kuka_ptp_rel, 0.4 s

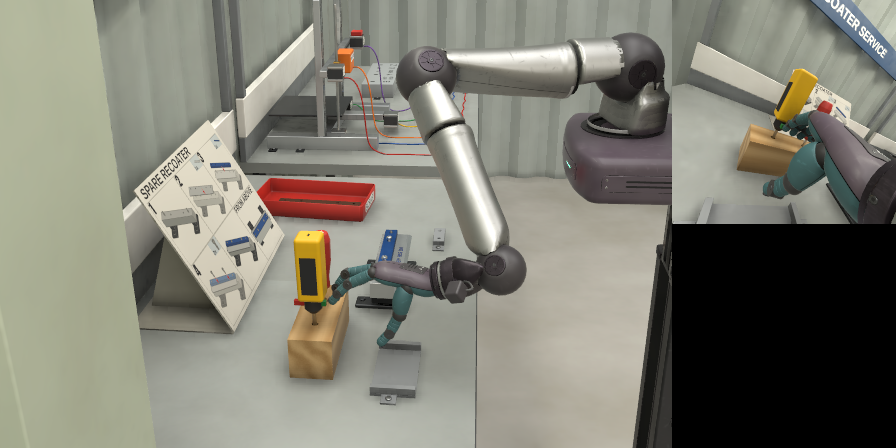R joints -16 89 46 100 30 -103 -24, 490 316 89, 61 5 -79, 77 -28 57, 86, tips 15 -4 124, 21 97 125, 4 97 125, -12 98 121, -27 96 107. Torso joints 864. Base. Camera 330 1484 752, 15 -91 -39, -99 -15 -3

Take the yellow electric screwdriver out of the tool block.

PTP_REL {A1 6.86, A2 -9.73, A3 6.90, A4 12.72, A5 5.14, A6 5.22, A7 -7.22}
GRIP(86.2)
SET_index({index_x 0.0, index_y 0.5, index_z 0.1})
